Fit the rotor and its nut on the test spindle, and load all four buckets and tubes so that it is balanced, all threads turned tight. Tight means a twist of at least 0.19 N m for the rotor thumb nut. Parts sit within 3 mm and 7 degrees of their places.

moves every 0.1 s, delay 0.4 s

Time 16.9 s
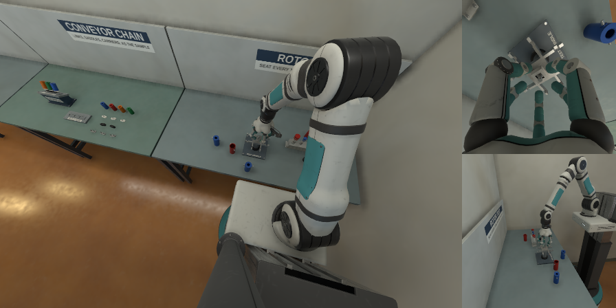C565 R546680362500600500403500525049t500468646i531490646m519526646r481526646l470490646e551537299

R543517479500505499500
R543517482500505499500
R544516485500505500500
R546516489500505500500
R547517492500505499500
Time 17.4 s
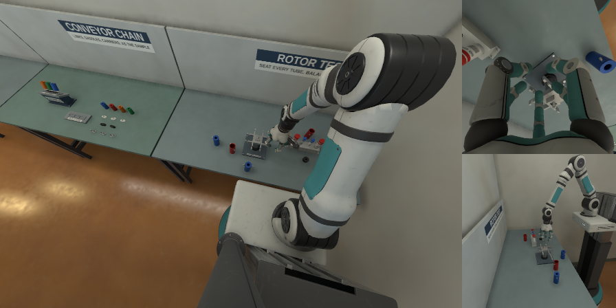C565 R568686349499600500406499534049t500468646i531490646m519526646r481526646l470490646e561537298

R547517495500505499500
R547516497500505499500
R546516499500505499500
R543518499500504499500
R534519499500504499500
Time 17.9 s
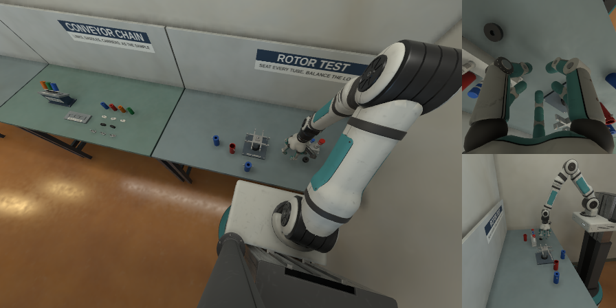C565 R590695344499600500409499542048t500468646i531490646m519526646r481526646l470490646e573541301

R520518499
R509514499
R502507499
hold
hold
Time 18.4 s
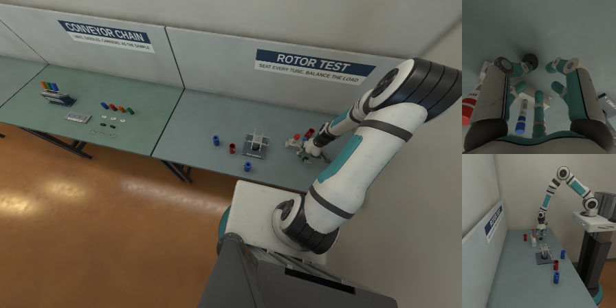C565 R613706343500600500413500550048t500468646i531490646m519526646r481526646l470490646e589552305

hold
hold
hold
R499498500
hold
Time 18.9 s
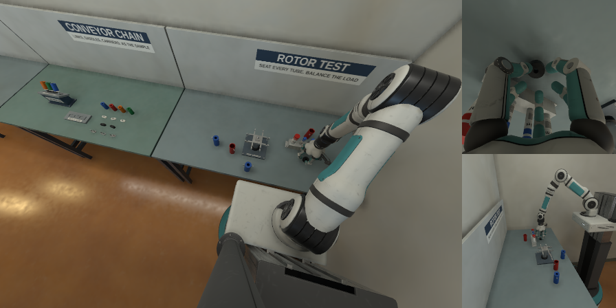C565 R616710343500600500414500550048t500468646i531490646m519526646r481526646l470490646e591555307

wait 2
R504505497
R507511495
R506514496
R504514498t500501500i499500500l501500500
R501512498t500505500i496502500m498497500r502497500l504502500
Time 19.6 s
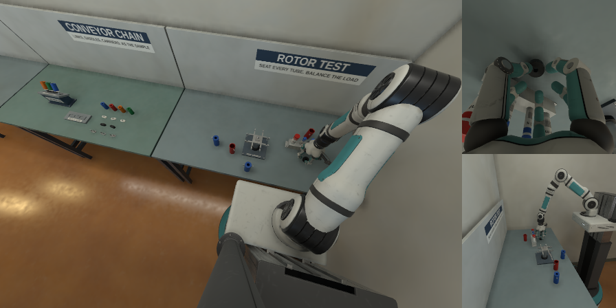C565 R616710343500600500414500550048t500468646i531490646m519526646r481526646l470490646e591555307

R500508498t500508500i493503500m496494500r504494500l507503500
R500504499t500510500i490503500m494492500r506491500l510503500
Rt500504500i496501500m494493500r505492500l504501500
Rt500504500i496501500m498497500r503497500l504501500
Rt500503499i497501499m499498499r502498499l503501499
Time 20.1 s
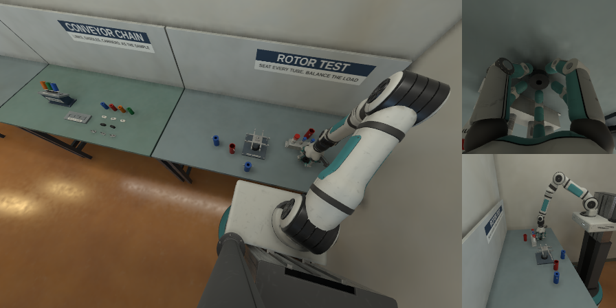C565 R618717342500600500414500550042t500472646i528491646m518524646r482524646l473491646e595561309

Rt500508496i490504495m495493495r506493495l511504495
Rt500512493i484506491m490487491r510487491l516506491
Rt500513493i483506490m489486490r510486490l517506490
Rt500512494m490486491
R500497499i484506492l516505492
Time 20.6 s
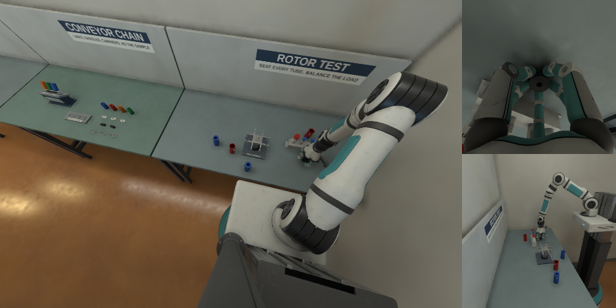C565 R618718342500600500414500550032t500477647i523492647m515520647r486520647l477492647e595561309

R499486500r509486492
R497473500500498500500l515506492
R489463502500493501500
R481459504500486501500
R471462508500479500500
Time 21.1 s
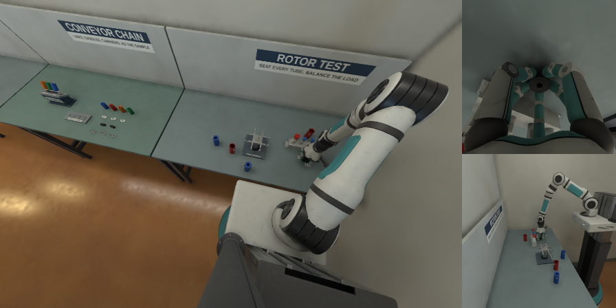C565 R618715342500600500414500550030t500478646i522493646m514519646r487519645l479493646e594559308

R464468510500473500500
R459474512500469500500
R456479512500468500500
R454483512500467501500
R454485513500466501500
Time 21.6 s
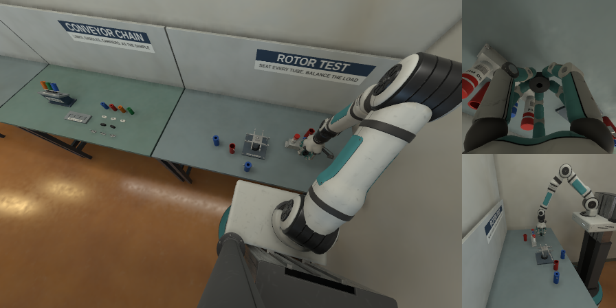C565 R605696346500600500402500521030t500478646i522493646m514519646r486519646l479493646e581544301

R454486513500466501500
R454486513500466501500
R454486513500466500500
R454486513500466500500
R455486513501465501500
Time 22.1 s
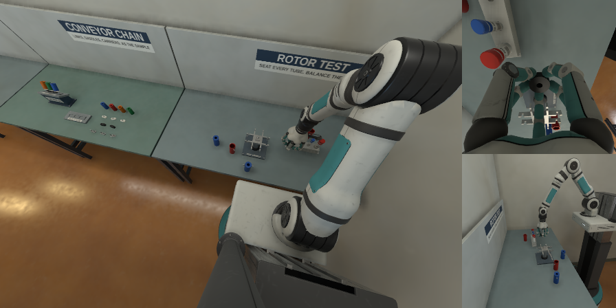C565 R583687353500600500407500464030t500478646i522493646m514519646r486519646l479493646e569539300

R455486513500466501500
R456488513500467501500
R460492511500470501500
R472501507500479501500
R485509504500488501500
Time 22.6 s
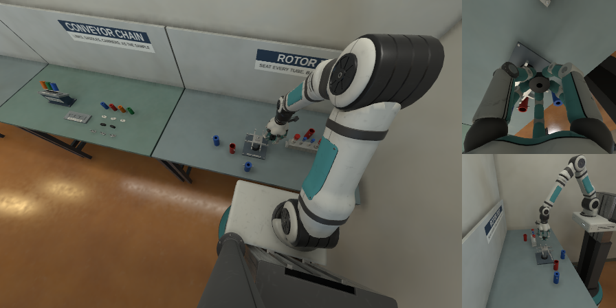C565 R554679361501600500455500411030t500478646i522493646m514519646r486519646l479493646e553536298

R495508501500495501500
hold
R501499498501500500500
Rt500511495i485507492m491485492r508485492l515507492
hold
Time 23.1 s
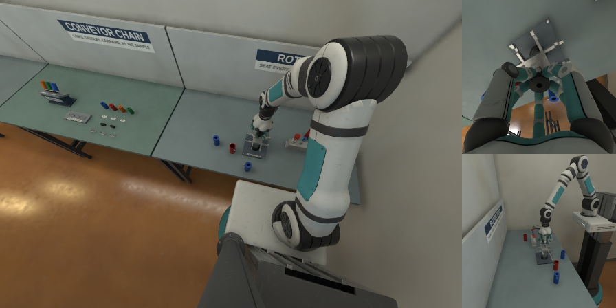C565 R541680365500600499489499401030t500478646i522493646m514519646r486519646l479493646e548538301

hold
hold
hold
R502499499
hold
hold
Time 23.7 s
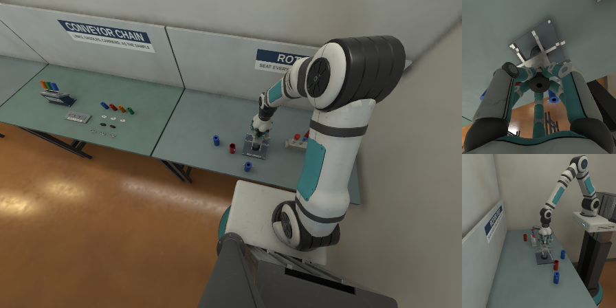C565 R541680365500600500489500401030t500478646i522493646m514519646r486519646l479493646e547538301

hold
R501504499
R501510499
R501510499
R501508499
R501507499
R501505499
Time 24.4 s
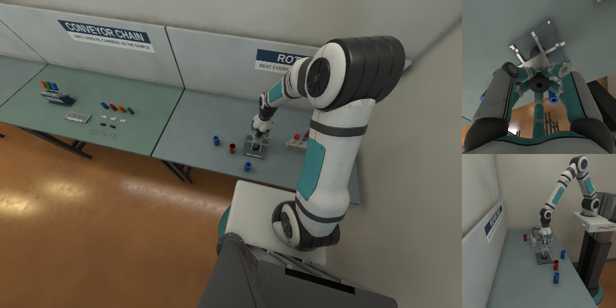C565 R541682366500600500489500401030t500478646i522493646m514519646r486519646l479493646e548540303

R501504499
Rr510485491l516507491
hold
hold
R502500499500522500500
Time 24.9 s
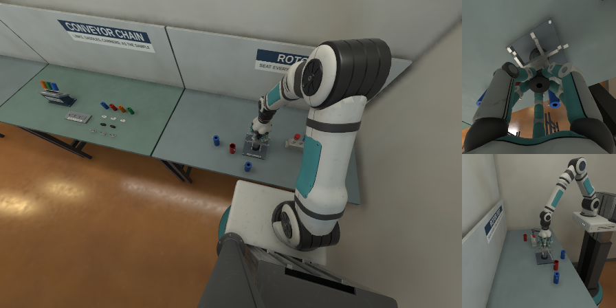C565 R541686366500600500489500401030t500479646i521493646m514520646r486519646l478493646e548541305

R502500498500544500500
R502500498500551500500
R502500498500551500500
R502500498500551500500
R502500497500552500500
R501500497500552500500
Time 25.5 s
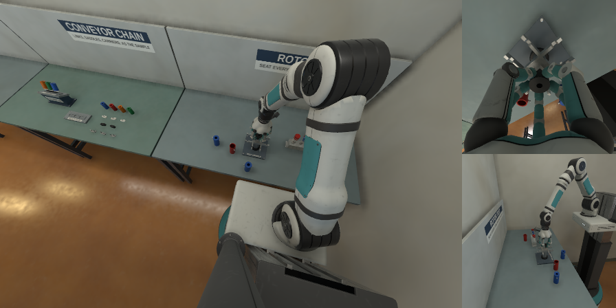C565 R541686366500600500449500414030t500479646i521493646m514519646r486519646l478493646e548541305

R501501497500552500500
R501500497500551500500
R501500497500551500500
R501501497500552500500
R500500498500552501500
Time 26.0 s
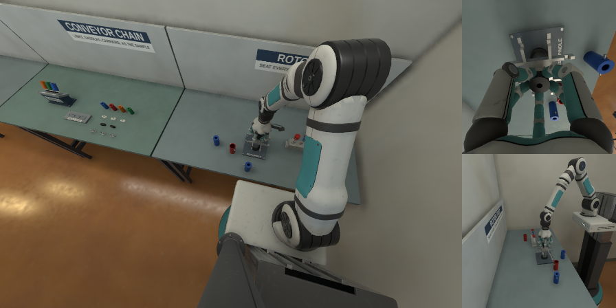C565 R541686365500600500400500494030t500479646i522493646m514519646r486519646l478494646e547541305

R500500498500551501500
R500501498500551500500
R500500498500552500500
R500500498500552500500
R500500499500551501500
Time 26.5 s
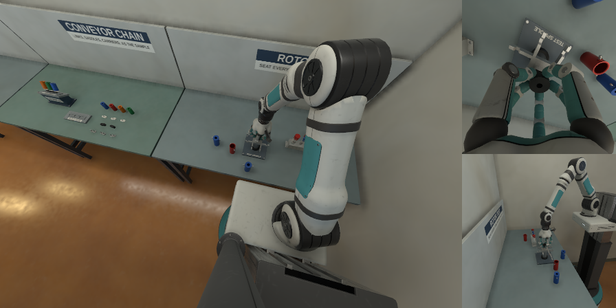C565 R541686365500600501439499579030t500479646i522493646m514519646r486519646l479494646e547541305

R500500499500551501500
R500500499500551500500
R500500499500551500500
R500500500500552501500i486507492m491484491r508484491l515506492
R500500500500552501500
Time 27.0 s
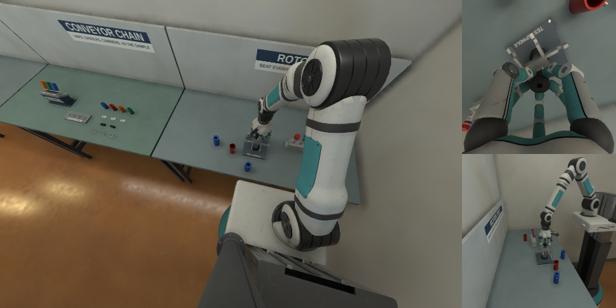C565 R541686365500600501532500595030t500479646i522493646m514519646r486519646l479494646e547541305

R500500500500551500500
R500500500500551500500
R501500500500551500500
R501500500500551500500
R501500500500551500500
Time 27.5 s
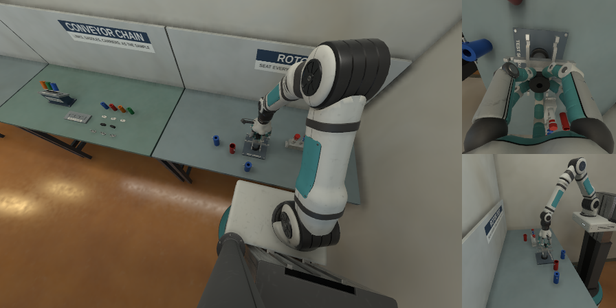C565 R541686365500600500596500526030t500479646i522493646m514519646r486519646l479493646e547541305

R502500500501551500500
R502500500501552500500
R502500499500548501500
R502500499500529501500
R501500499500510500500
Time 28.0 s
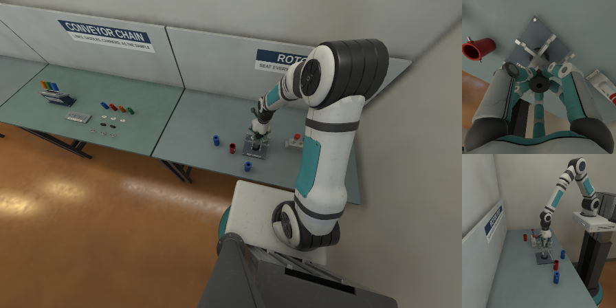C565 R541686366500600500576500435030t500479646i522493646m514519646r486519646l478493646e547542305

R501500499
Rm490485491
R501500499500500500500t500508496i490506494m492488493r507488493l512505494
R502500499500501500500t500503499i496502498m497496498r502496498l504502498
R502500499500502500500t500499500i500499500m501500500r500501500l499500500
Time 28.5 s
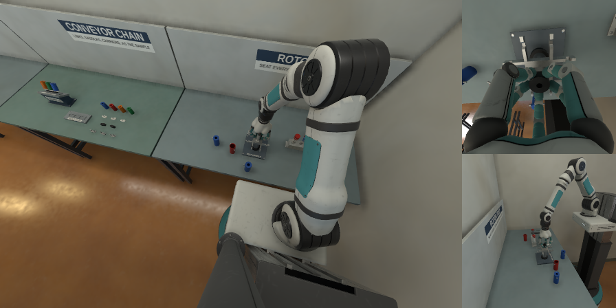C565 R541686366500600500530500405030t500479646i522493646m514519646r486519646l478493646e547542305

Ri501500500m501500500
R501501499501498500500t500499500i501500500m501500500r500500499
R501500498501495500500t500499500i501500500m501500500l500500499
R501498497500492500500t500497500i503499500m502502500r498502500l498499500
R501498497500476500500t500496500i504499500m503503500r498503500l497499500
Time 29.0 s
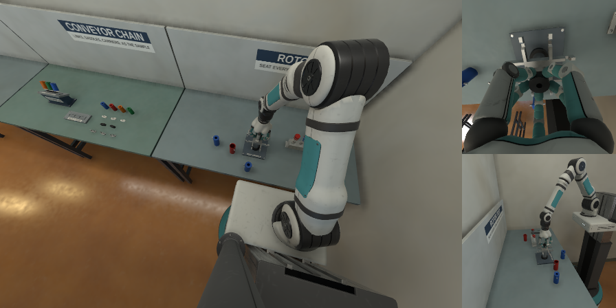C565 R541686366500600500528500404032t500478646i522493646m514520646r485520646l477493646e547542305

R501499498500458500500i503499500m502502500l497499500
R500499499500450500500m500501500r500501500l498500500
R500499499500449500500t500499500
R501499499500449500500t500499500i501500500l499500500
R501499499501449500500t500498500m501500500r500500501
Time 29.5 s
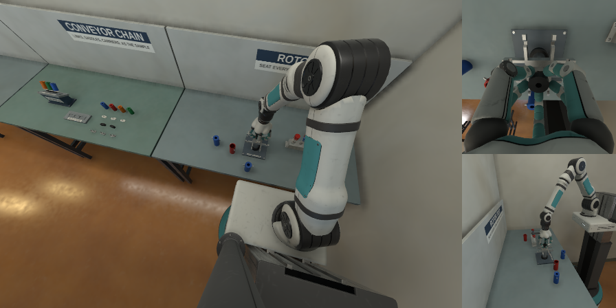C565 R541686365500600500553500416039t500473646i526492646m517523646r483523646l474492646e547541305

R501499499501449500500
R501499499500448500500
R500499499500448500500m500501500
R500499499500449500500
R501499498500449500500
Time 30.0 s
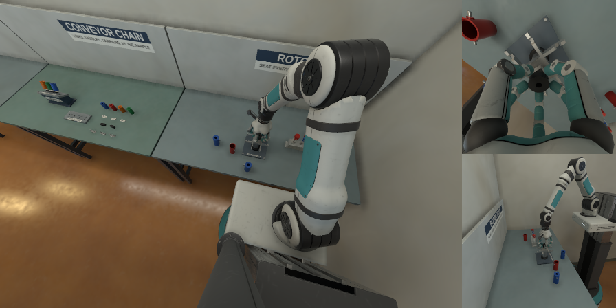C565 R541686365500600500599500487041t500472646i527491646m517523646r483523646l473491646e547541305

R501499499500449500500
R501499499500449500500
R501499499500449500500
R501499499500449500500
R501499499501449500500
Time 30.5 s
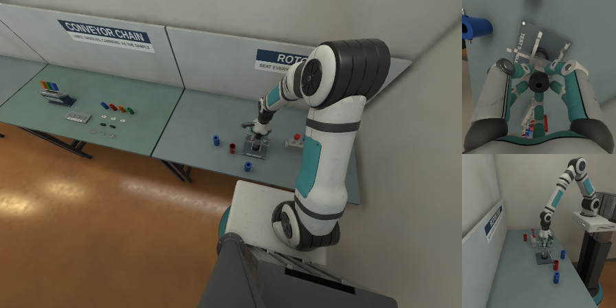C565 R541686365500600500557500582042t500471646i527491646m517524646r483524647l472491646e547541305

R500499499501449500500
R500499498500449500500
R501499499500448500500
R501499499500448500500
R501499499500449499500
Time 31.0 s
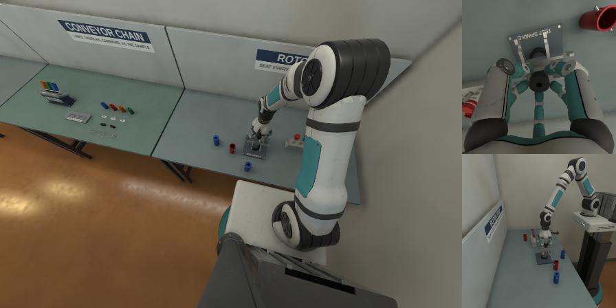C565 R541686365500600501464499593042t500471646i527491646m517524646r483524647l472491646e547541305

R500499499501449499500
R500499499500449500500
R501499498500449500500
R501499499500449500500
R501499499500449500500
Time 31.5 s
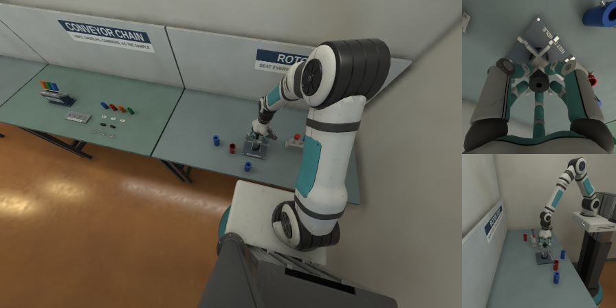C565 R541686365500600500402500521042t500471646i527491646m517524646r483524647l472491646e547541305

R501499499500449500500
R501499498500449500500
R501499498501449500500i501499500
R500499499501461500500t500503500i498501500m498497500r502496499l503501500
R500499499500481500500t500504500i497501500r503495499l504501500
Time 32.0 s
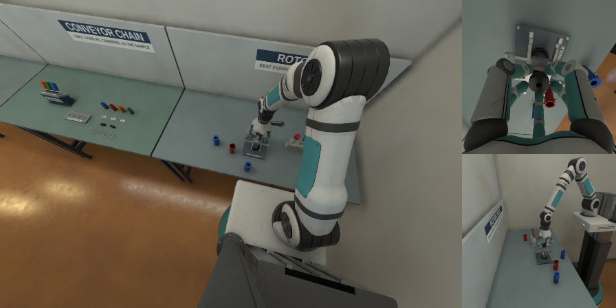C565 R541686365500600500422500438042t500471646i527491646m517524646r483524647l472491646e547541305

R501499499t500504501i497501501m498496501r503496500
R501499499500502500500t500504500i496501500m498496500r503497500l504501500
R501499499500516500500t500505500i496501500m497496500r501499500l504501500
R501499499500536501500t500505500i495501500m497496500r499501500l500499500
R501499499500548501500t500503498i496502498m497497498r502495498l504501498
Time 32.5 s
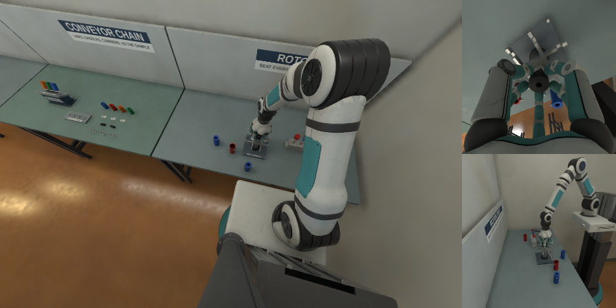C565 R541686365500600500486500401036t500473646i526492646m516522646r485520646l475492646e547541305

R501500498500551500500t500507496i490504495m493491494r507489494l511503495
R500500498500552500500t500512493i485506491m489485490r511483490l518505491
R500499499500552500500i484506491m489485490r511484490l518506491
R501499499500552500500t500512494m489486491
R501499499500551500500l516506491
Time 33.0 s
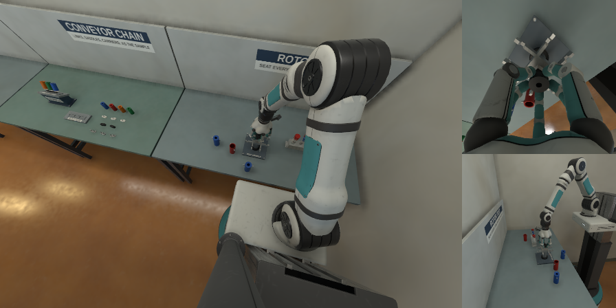C565 R541686365500600500435500424032t500477647i522492647m514519647r486520647l476493646e547541305

R501498499500551500500
R501498499500552500500
R501499499500552500500
R501499499500552501500
R501498499500552501500
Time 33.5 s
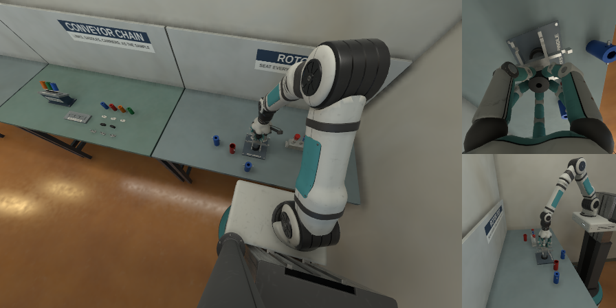C565 R541686365500600500401500512029t500477646i522492646m514518646r487519646l478493646e547541305

R501498499500551500500i485507491r509484490l516506491
R501499499500551500500
R501499499500552500500
R501498499500552500500
R501498499500551500500
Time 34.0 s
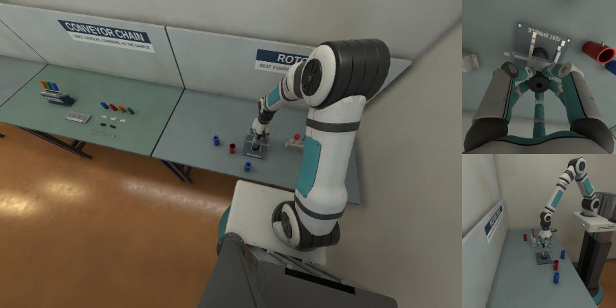C565 R541687365500600500448500585029t500477646i522492646m514518646r487519646l478493646e547542305

R501499498500551501500
R501498498500552501500i485508491r508484491
R501498499500552500500
R501499499500551500500
R501498498500551500500
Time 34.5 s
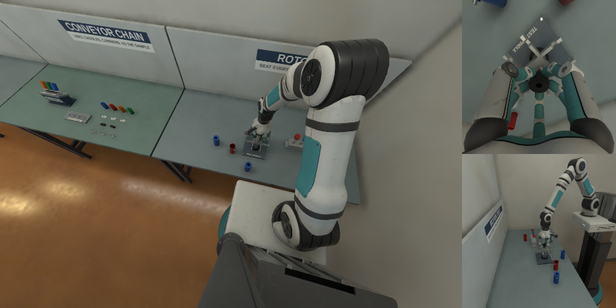C565 R541687365500600500551500586029t500477646i522492646m514518646r487519646l478493646e547542305

R501498498500552500500
R501499499500552500500i485508491l515507491
R501498498500552500500
R501498498500551500500
R501499499500551500500
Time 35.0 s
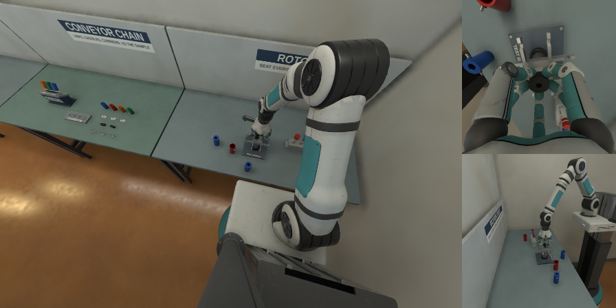C565 R541687365500600500600500505029t500477646i522493646m514518646r487519646l478493646e547542305

R501498498500552500500
R501498498500545500500
R501499498500525500500
R501498498501508500500
hold
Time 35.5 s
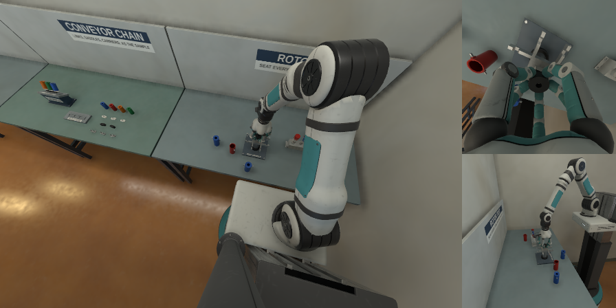C565 R541687365500600500559500419029t500477646i522493646m514518646r487518646l478493646e547542305

hold
R501498499500501500500t500508496i491506495m492491494r506489495l511505495
R501498499500502500500t500502499i498501499m498498499r501497499l503501499
R501498499500500500500t500499500i501500500m501500500r500501500l499500500
R501499499500498500500m501500500
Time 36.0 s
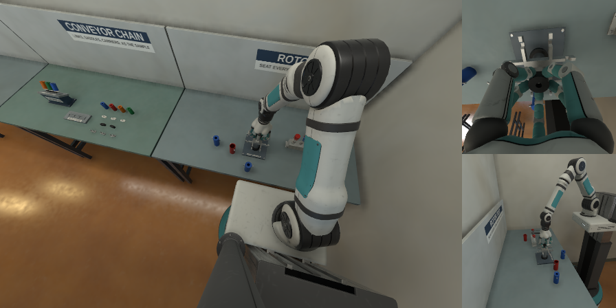C565 R541687365500600501530501405029t500477646i522493646m513518646r487518646l478493646e547541305

R500499499500496500500t500499500i501500500m501500500r500500499
R500499498500492500500m500501500r500500499l499500500
R501499498500476500500t500496500i503499500m502503500r498503500l497499500
R501499499500458500500t500496499i503499499m502503499r498503500
R501499499500450500500
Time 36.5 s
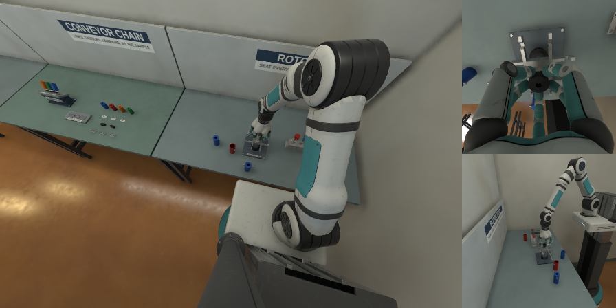C565 R541687365500600500530500405033t500475647i523492646m515520647r486520646l476492646e547542305

R500499499501449500500t500499500i501499500
R500499499501449500500i501500501m501501500r499501500
R501499499500449500500i501500501l499500500
R501499499500449500500m501501501r499501501
R501499499500449500500
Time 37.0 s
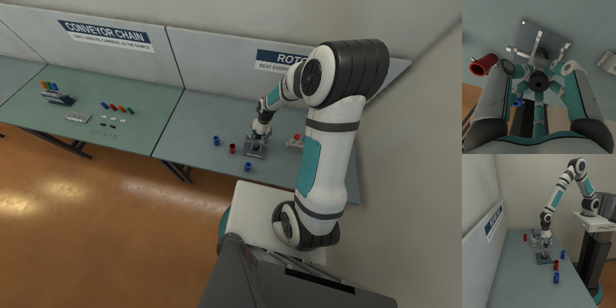C565 R541687365500600500582500443040t500471646i526491645m516523646r484522646l473491646e547542305

R501499499500449500500
R501499499500449500500
R501499498500449500500
R500499498500449500500
R500499499500449500500
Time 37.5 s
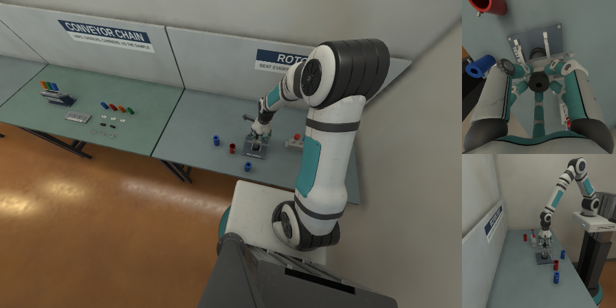C565 R541687365500600500593500536043t500471646i527491646m518524647r483524647l472491646e547542305

R501499499500448500500
R501499499500448500500
R501499499500449500500
R501499499501449500500
R501499499501449500500
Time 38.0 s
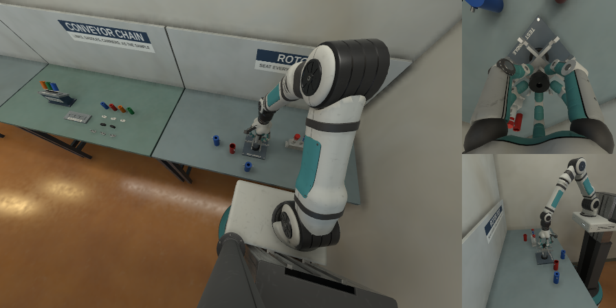C565 R541687365500600500531500595043t500471646i527491646m518524647r483524647l472491646e547542305

R500499499500449500500
R500499499500449500500
R501499499500449500500
R501499498500449500500
R501499498501449500500
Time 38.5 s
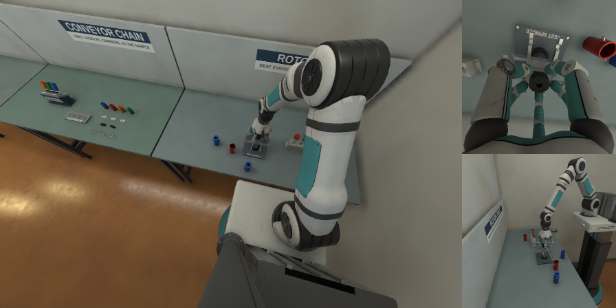C565 R541687365500600500431499572043t500471646i527491646m518524647r483524647l472491646e547542305

R501499499501449500500
R501499499500449499500
R500499499500448499500
R500499499500448500500
R501499499500449500500
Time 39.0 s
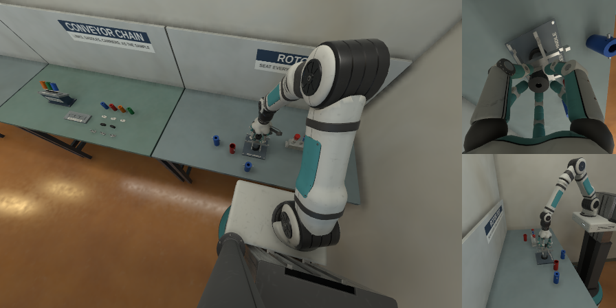C565 R541687365499600500402499483043t500471646i527491646m518524647r483524647l472491646e547542305

R501499499500450500500
R501499499500462500500t500503500i497501500m497496499r503496499l503501500
R501499498501481500500t500504500i496501500m497496499l504501500
Rt500505500i496501500m497496500r503496500
R500499499500501501500t500505500i496501500m497497500r503496500l504501500
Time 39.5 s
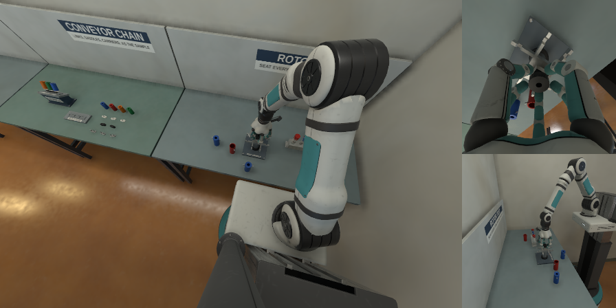C565 R541687365500600500460500408043t500471646i527491646m518524647r483524647l472491646e547542305

R500499499500516501500t500500501i496501500m498497500l504501500
R501499499500537500500t500499500i498501500m500499500r501499500l504501500
R501499499500548500500t500504498i497502498m498497498r502496498l503501498
R501500499500551500500t500509496i490504495m493491495r506490495l510503495
R501500499500552500500t500514494i484506491m489486491r510485491l517505491
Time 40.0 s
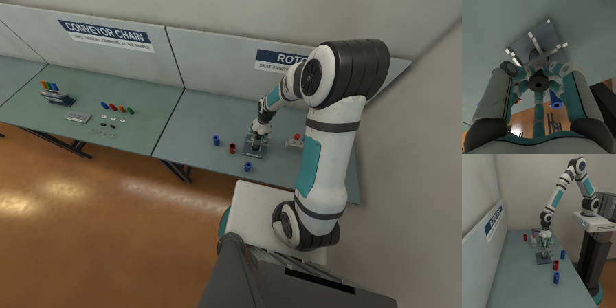C565 R541687365500600500485500401033t500475647i524492646m515520647r486520647l476492646e547542305

R501499499500552500500t500513494i483506491m489485491r511484490l518505491
R501499499500551501500
R501499498500551501500r510484490
R501499498500552500500i484507491l517504491
R501499499500552500500
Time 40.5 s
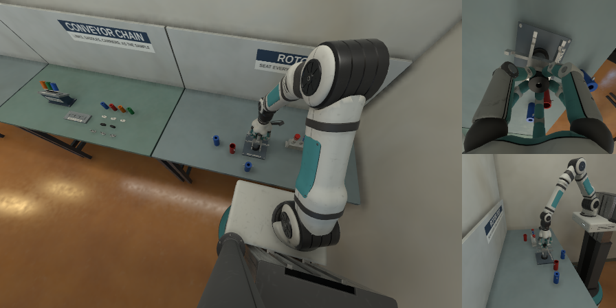C565 R541687365500600500411500455030t500477646i522492646m514519646r487519646l477494646e547542305

R501499499500552500500
R501499499500552500500
R501499499500551501500
R501499499500551501500
R501499499500552500500
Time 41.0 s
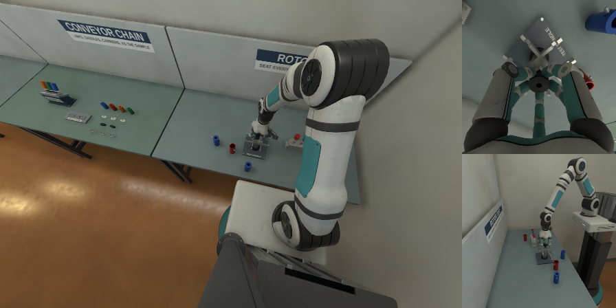C565 R541687365500600501413500550029t500478646i521492646m514518646r488519646l478494646e547542305

R501499499500552500500
R501499499500551500500
R501499499500551500500
R501499499500552501500
R501499499501552501500
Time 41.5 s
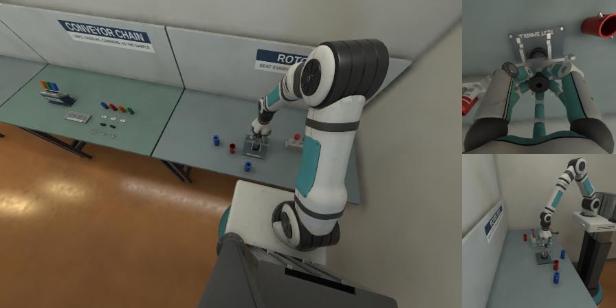C565 R541687365500600500494500600029t500478646i521492646m514518646r488519646l478494646e547542305

R501499498500551500500
R501499499500551500500
R501499499500552500500
R501499498500552500500i485508492m489486491r509484491
R501499499500551500500
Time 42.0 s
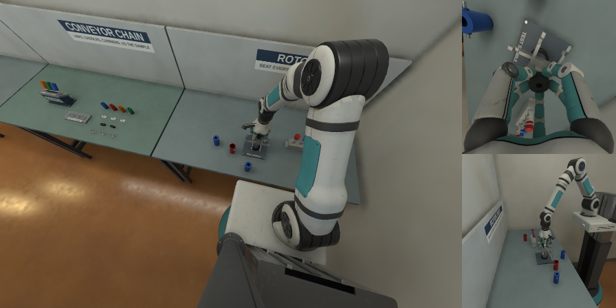C565 R541687365500600500580500560029t500477646i522492646m514518646r488519646l478494646e547542305

R501499499500551500500
R501499498500552500500
R501499498500552500500
R501499498500552500500
R501499498500545500500
